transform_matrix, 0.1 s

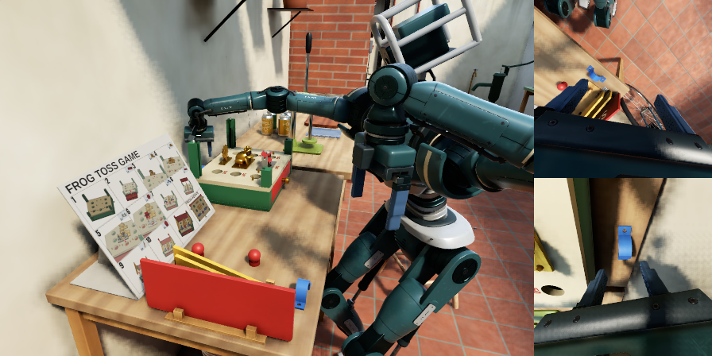R 577 -533 102, -6 -32 -95, 99 -14 -1, 55. L 319 314 280, 0 1 -100, 0 100 1, 110. Base. Camera 633 776 563, -22 -89 -40, -97 24 1
right matrix: 0.132 0.990 -0.056 0.577 0.937 -0.143 -0.318 -0.533 -0.323 -0.010 -0.946 0.102; gripper: 0.055
left matrix: -1.000 -0.001 0.005 0.319 -0.001 1.000 0.005 0.314 -0.005 0.005 -1.000 0.280; gripper: 0.110
base: 0.000 0.000 0.000

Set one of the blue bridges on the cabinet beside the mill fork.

right matrix: 0.125 0.991 -0.045 0.583 0.935 -0.133 -0.330 -0.538 -0.333 -0.001 -0.943 0.075
left matrix: -1.000 -0.001 0.004 0.319 -0.001 1.000 0.005 0.314 -0.004 0.005 -1.000 0.280
